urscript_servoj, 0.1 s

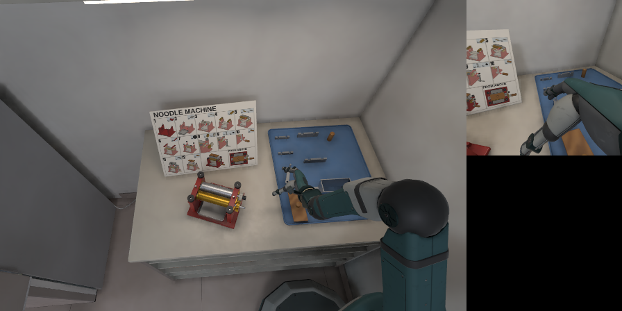R joints 19 35 130 -37 58, 575 -142 115, 57 34 -75, 47 -88 -4, 96, tips 15 -12 123, 24 105 125, 6 106 125. Torso joints 657. Base. Camera 321 265 1012, 43 -30 -85, -57 -82 0
servoj([0.3369, 0.6080, 2.2689, -0.6374, 1.0058])
rq_move(0)
set_thumb([0.015, -0.012, 0.123])
set_index([0.024, 0.105, 0.125])
set_middle([0.006, 0.106, 0.125])
set_torso([0.657])
set_base([0.000, 0.000, 0.0000])

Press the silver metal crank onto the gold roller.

servoj([0.4067, 0.5834, 2.1397, -0.3914, 0.7755])
set_thumb([0.015, -0.011, 0.124])
set_index([0.024, 0.106, 0.124])
set_middle([0.007, 0.107, 0.125])
set_base([0.000, 0.000, 0.0003])
